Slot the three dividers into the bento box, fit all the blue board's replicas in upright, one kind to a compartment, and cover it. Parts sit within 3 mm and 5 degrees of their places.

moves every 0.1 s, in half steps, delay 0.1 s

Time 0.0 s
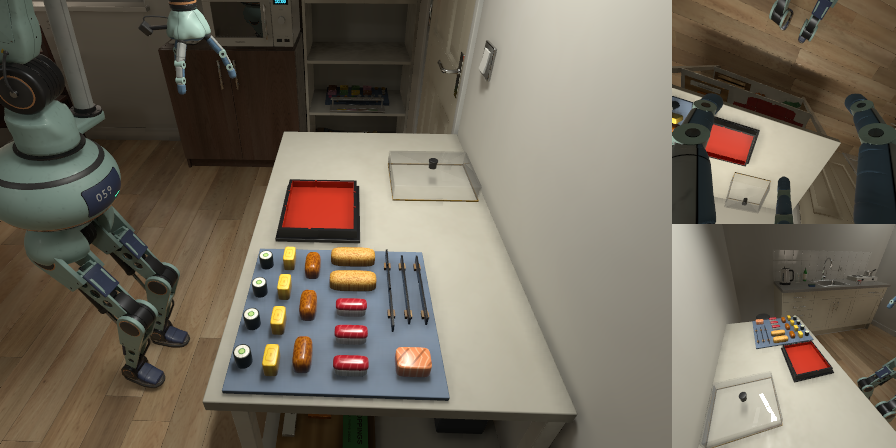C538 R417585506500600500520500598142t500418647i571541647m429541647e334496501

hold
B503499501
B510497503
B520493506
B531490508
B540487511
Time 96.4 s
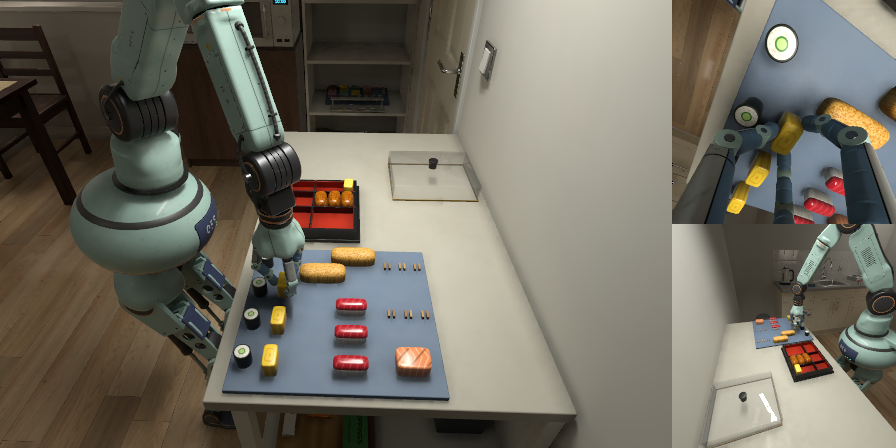C538 R474647395500600500600500496035t500485646i527516648m474515648e441513431

R504464515
R507474527
R513486540
R516496552
R520500565
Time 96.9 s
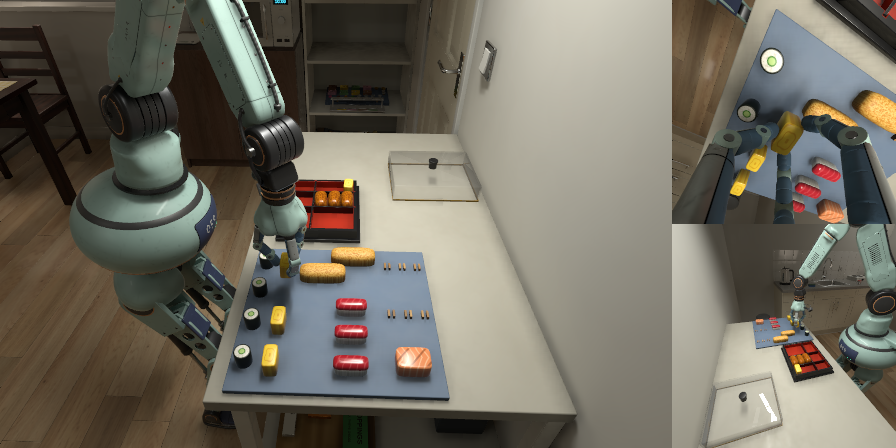C538 R476639401500600500600500496035t500485646i527516648m474515648e437508438

R523500579
R527500592
R532500601
R530500604502502499500
R530500602
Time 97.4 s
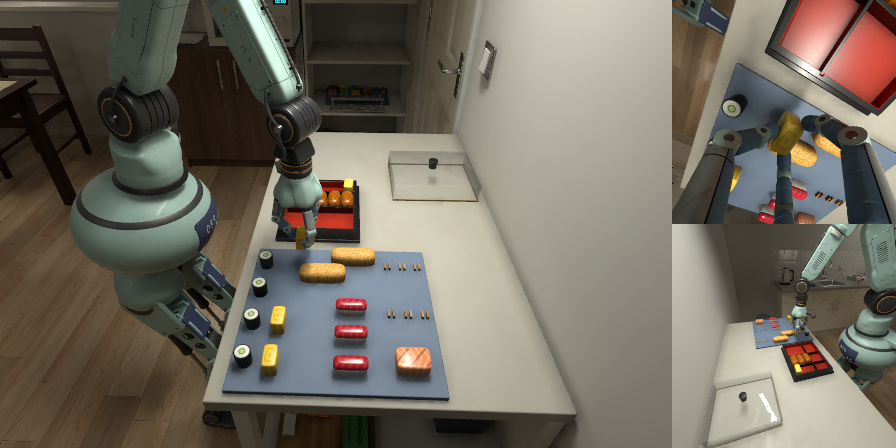C538 R483639423500600499600500496035t500485646i527516648m474515648e438506448

R532500601
R532500603
R532500603502502499500
R532500603
R532500601
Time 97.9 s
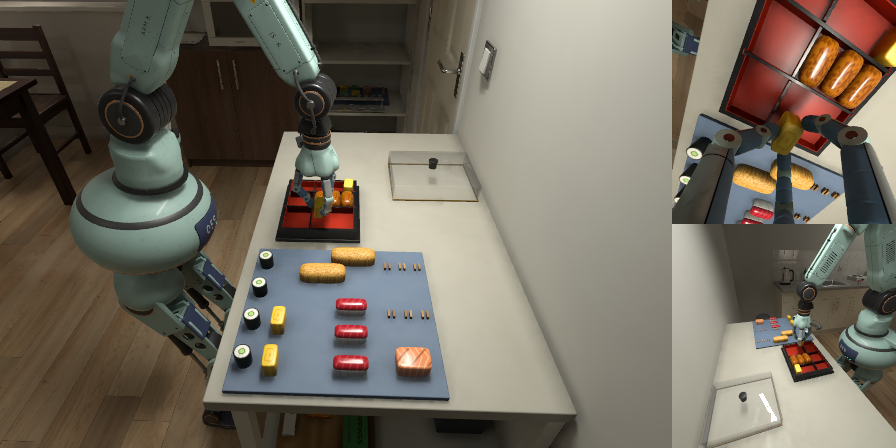C538 R491639451500600499600500495035t500485646i527516648m474515648e440506458

R529500598
R525500586
R522500575
R521500563500502500500
R518502551
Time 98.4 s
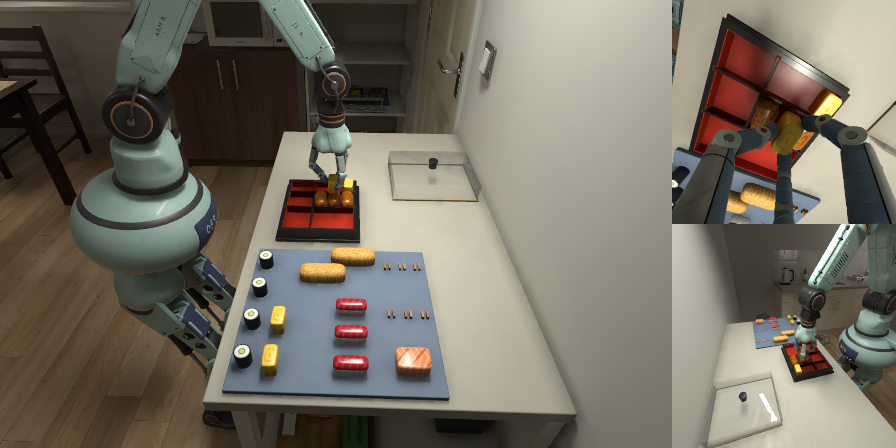C538 R498639476500600500600500494035t500485646i527516648m474515648e445508468

R512506536502500499500
R506508523
R503504512
hold
R500500500
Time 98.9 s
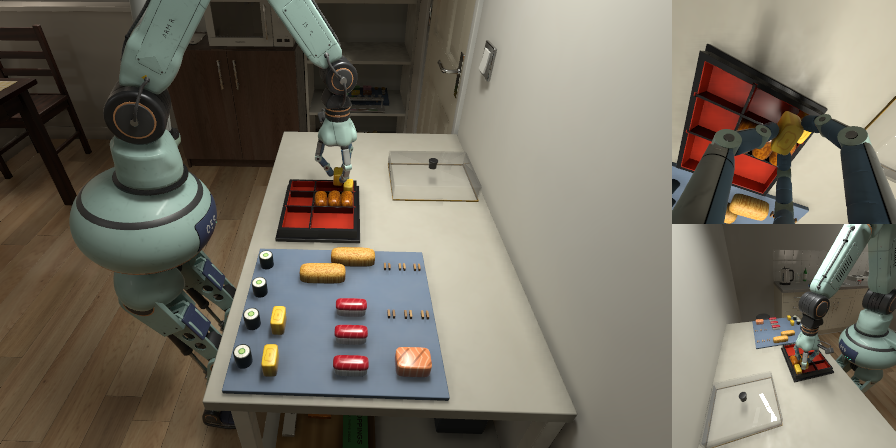C538 R501640485500600500600500494035t500485646i527516648m474515648e447511472

hold
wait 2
R500504500499500498500
R500508500499500496500
R500514500
R500516500
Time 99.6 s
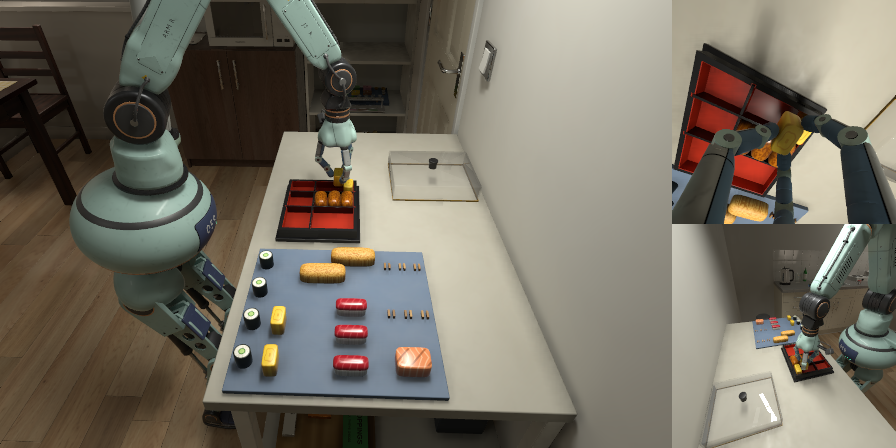C538 R502641485501600500600499494035t500485646i527516648m474515648e448511472

R500516500
R500514500
R500512500
R500510500
R500508500
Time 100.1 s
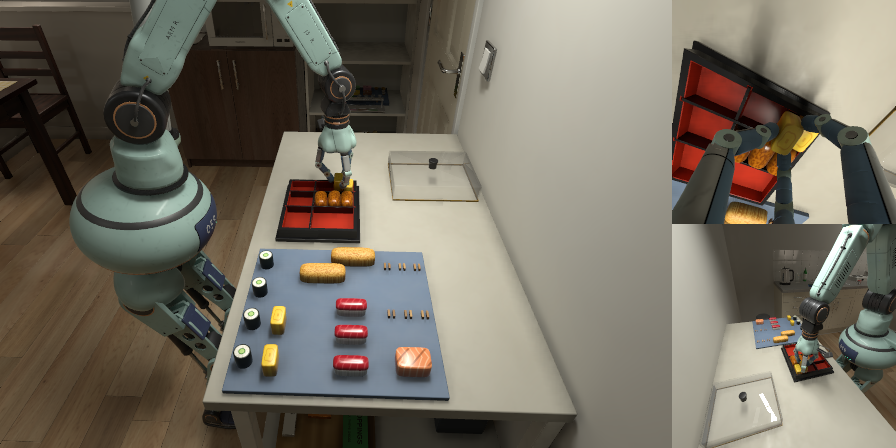C538 R502645485501600500600499494035t500485646i527516648m474515648e450513472

R500506500
R502506499
R504504499
hold
hold
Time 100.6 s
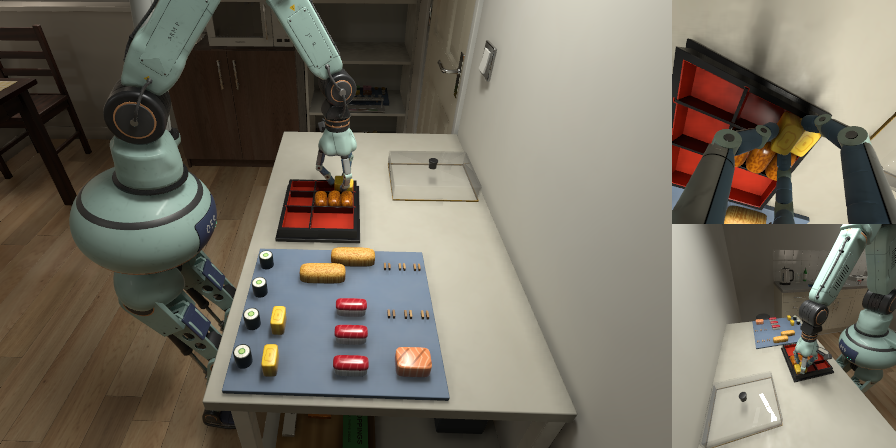C538 R502647485501600500600499494035t500485646i527515648m474515648e452514473

hold
Rt500498500i502501500m498501500
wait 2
Rt500498500i502501500m498501500
Rt500497500
Ri502501499m498501499
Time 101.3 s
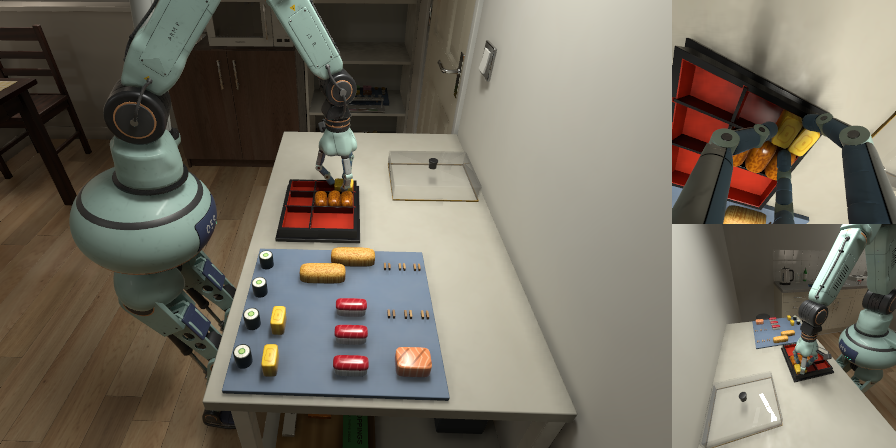C538 R502647485501600500600498494039t500483646i529516648m472516648e452514472

Rt500498500
Ri501501499m498501499
hold
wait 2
R500486500
R499474496
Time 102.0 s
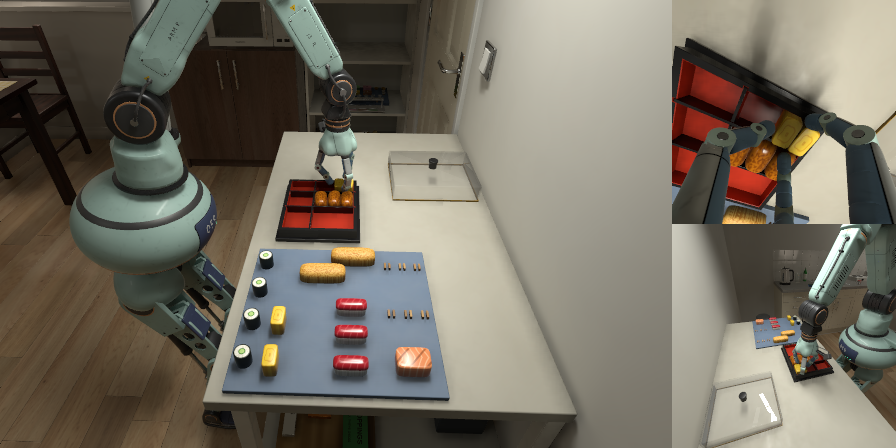C538 R502647485501600500600498494045t500480646i531518647m470518647e452514473

R495478483
R491488465
R488494447
R484498434
R477500417
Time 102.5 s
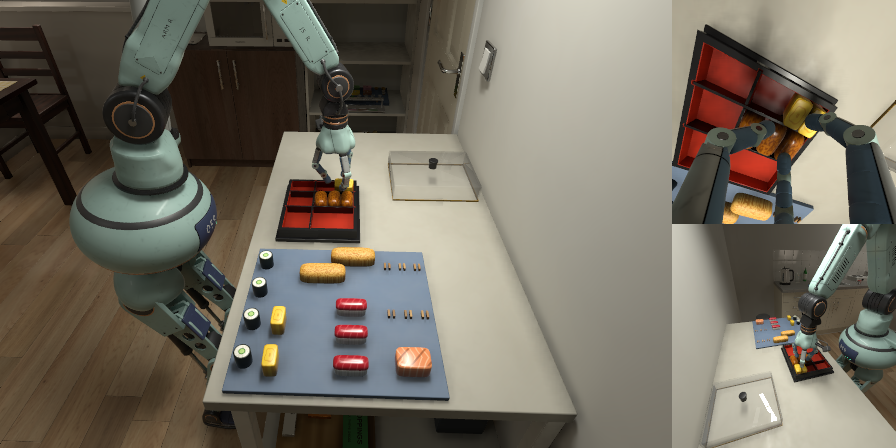C538 R500642478502600500600498494045t500480646i531518647m470518647e447510469

R476500403
R474500397500498500500
R471500394
R473500393
R473500393499500502500
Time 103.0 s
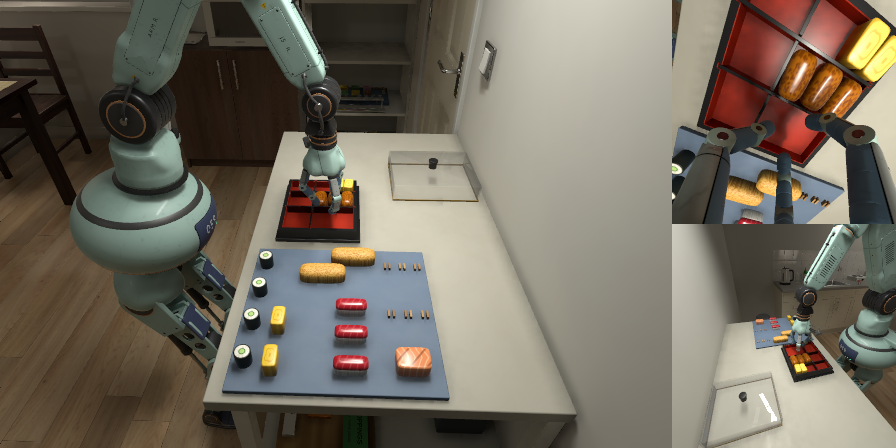C538 R493642451502600501600498495045t500480646i531518647m470518647e443508458

R473500393
R473500393498498501500
R473500391498498501500
R473500391
R473500391
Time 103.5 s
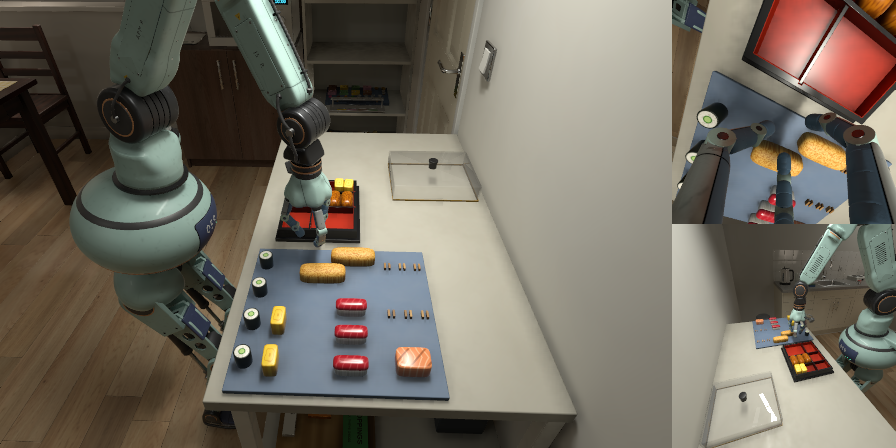C538 R486642422501600501600499496045t500480646i531518647m470518647e441508446

R473500391
R473502391499498502500
R474500395
R476500405
R480500418
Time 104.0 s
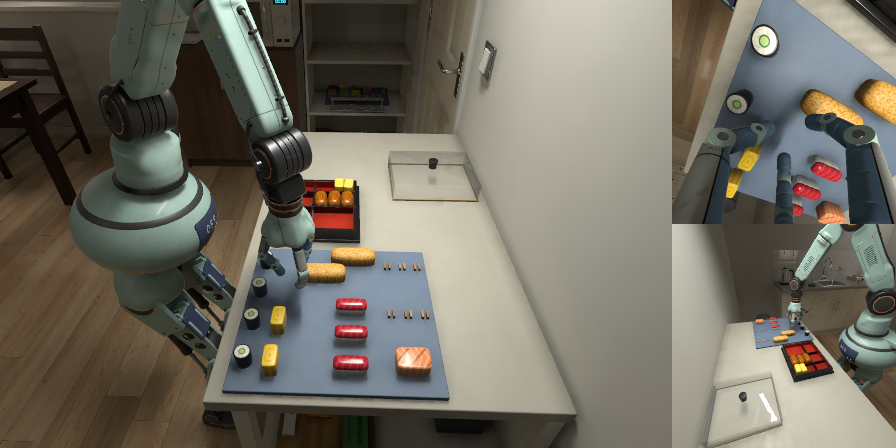C538 R478642393500600501600500497045t500480646i531518647m470518647e440512432

R482502434
R486502448
R492504463
R495506474
R496506486
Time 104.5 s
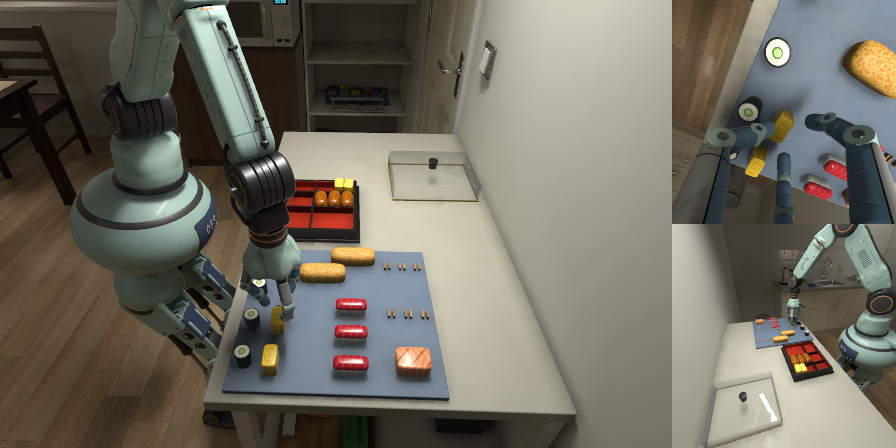C538 R474642376500600500600500497045t500480646i531518647m470518647e439515423

R499502496
hold
hold
hold
R500508500
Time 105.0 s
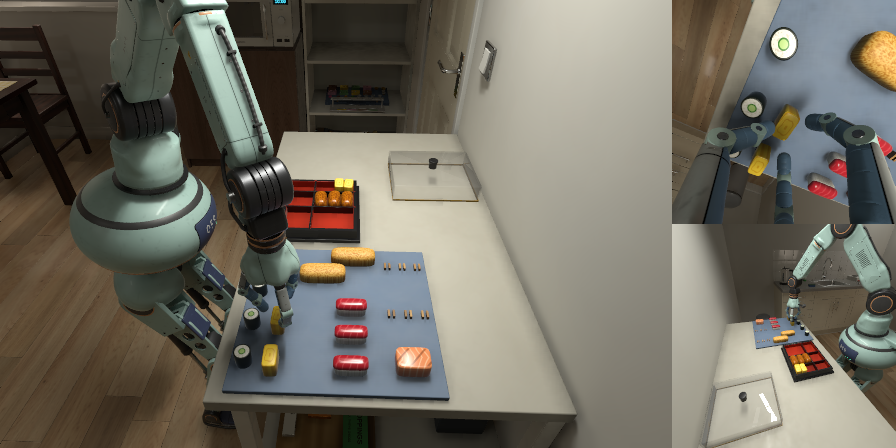C538 R473643374500600500600500496045t500480646i531518647m470518647e439516422

R500518500
R500524500
R500524500
R500520500
R500516500
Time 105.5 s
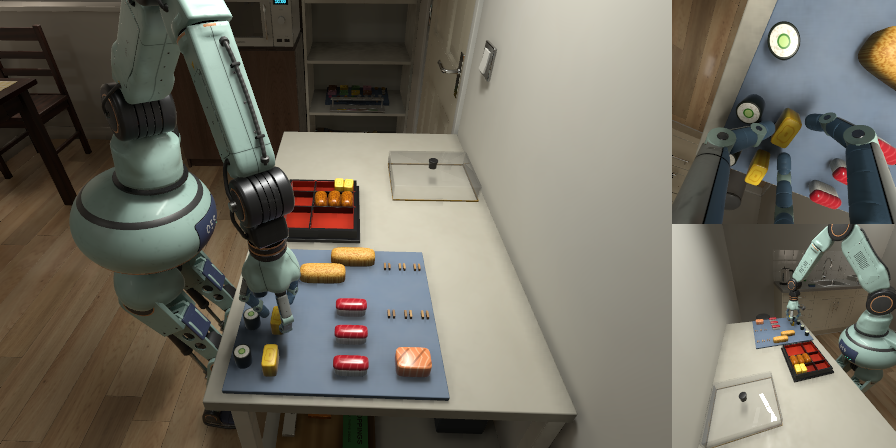C538 R473648374500600500600500497045t500480646i531518647m470518647e441518420

R500510500
hold
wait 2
Rt500502501i498499501m502499501
hold
hold
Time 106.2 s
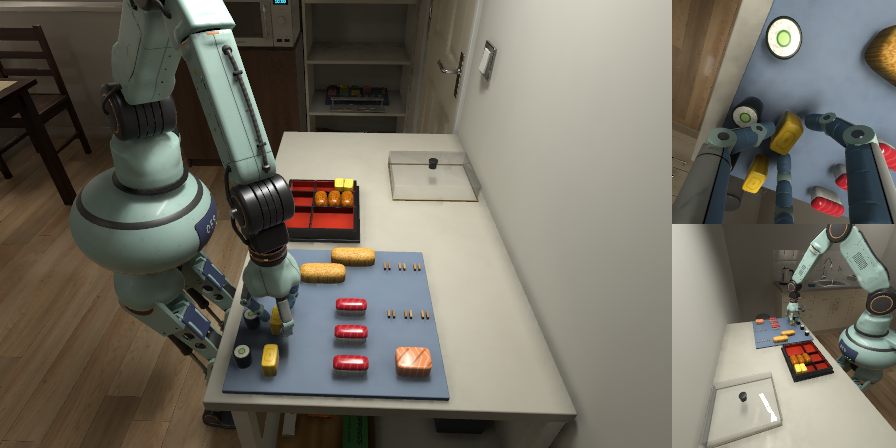C538 R473650374500600500600500496044t500480647i530517647m470517647e442520419

Rt500503500i497499500m503498500
Rt500503500i497498500m503498500
Ri497498500m503498500
Ri497498500m503498500
Rt500502499i496498499m504498499
Rt500502498i496498499m504498499
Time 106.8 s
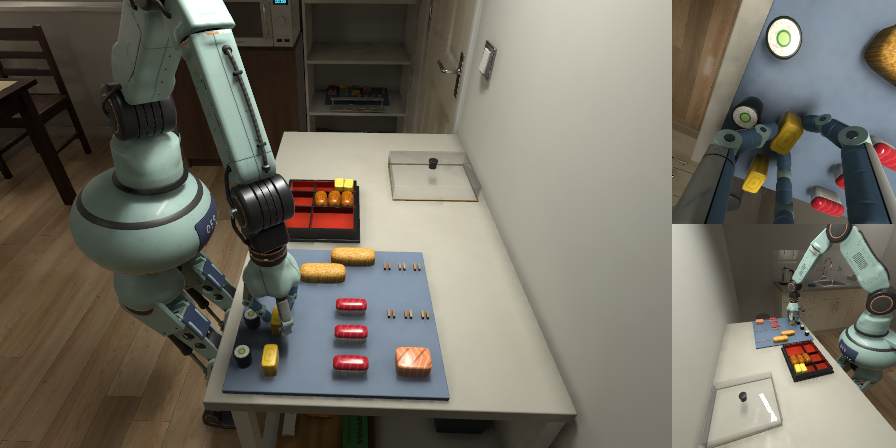C538 R473650374500600500600500496036t500484647i527516648m474515648e442520419

hold
Rt500503498
hold
R500498500t500503500
R500486500
